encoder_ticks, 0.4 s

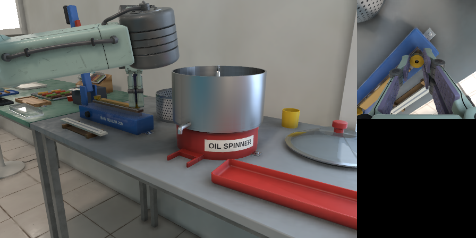R joints 48 97 -79 106 100 -98 -75, 699 49 862, 0 0 -100, -71 -71 0, 22. Torso joints 582. Base. Camera 146 -601 1048, 73 63 -29, 65 -76 -2
2592,3148,1147,3258,3182,928,1194,22,582,0,0,2048

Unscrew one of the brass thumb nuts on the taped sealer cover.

2590,3139,1155,3259,3174,917,584,0,583,0,0,2048
